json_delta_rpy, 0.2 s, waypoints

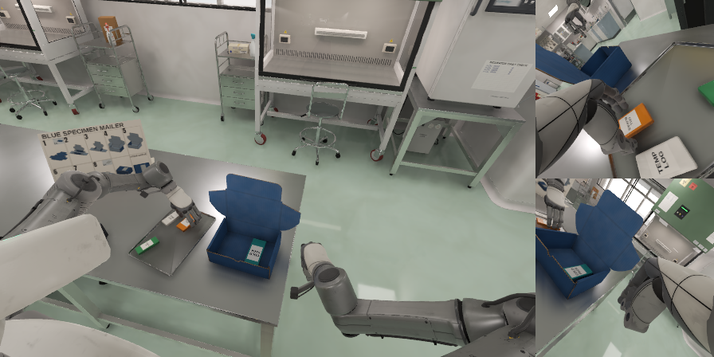R 525 -205 164, 24 9 -97, 90 35 26, 0, tips 23 48 87, 19 51 134, 7 47 81, -11 44 72. L 672 310 29, 6 -6 -100, 30 95 -4, 62, tips 12 -12 134, 25 -90 135, 7 -89 135, -11 -90 131. Base. Camera 83 -193 894, 72 19 -66, 28 -96 3

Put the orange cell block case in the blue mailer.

{"right": {"position": {"x": -0.2, "y": -0.1, "z": 0.0}, "thumb": {"thumb_x": -0.2, "thumb_y": 0.3, "thumb_z": 0.8}, "index": {"index_x": -0.2, "index_y": 0.8, "index_z": 0.9}, "middle": {"middle_x": 0.2, "middle_y": 0.5, "middle_z": -0.6}, "ring": {"ring_x": -0.1, "ring_y": -0.2, "ring_z": 0.4}}, "left": {"position": {"x": 0.0, "y": 0.4, "z": -8.2}, "rotation": {"roll": 0.2, "pitch": -0.3, "yaw": 0.0}, "thumb": {"thumb_x": -0.3, "thumb_y": -0.2, "thumb_z": 0.0}, "index": {"index_x": 0.0, "index_y": 0.1, "index_z": 0.0}, "middle": {"middle_x": 0.0, "middle_y": 0.4, "middle_z": 0.0}, "ring": {"ring_x": 0.0, "ring_y": -0.1, "ring_z": 0.0}}, "base": {"forward": -0.1, "left": 0.0, "turn_left": 0.0}}
